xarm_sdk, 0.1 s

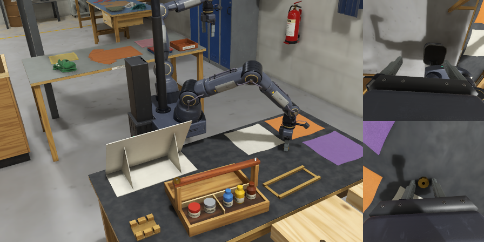R 492 -468 19, 0 0 -100, -69 -72 0, 43. L 408 272 482, 0 0 -100, 0 -100 0, 110. Base. Camera -620 -1711 1060, 33 81 -48, 92 -40 -4
right.set_servo_cartesian([491.8, -468.0, 19.2, 179.8, -0.1, -43.6])
right.set_gripper_position(333)
left.set_servo_cartesian([407.8, 272.1, 482.4, 180.0, 0.1, 0.0])
left.set_gripper_position(850)
base.move(0.0, 0.0, 0.0)

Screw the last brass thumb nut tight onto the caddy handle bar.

right.set_servo_cartesian([492.1, -467.6, 17.2, 179.8, -0.1, -41.6])
left.set_servo_cartesian([407.8, 272.2, 482.4, 180.0, 0.1, 0.0])
base.move(0.1, 0.0, 0.0)
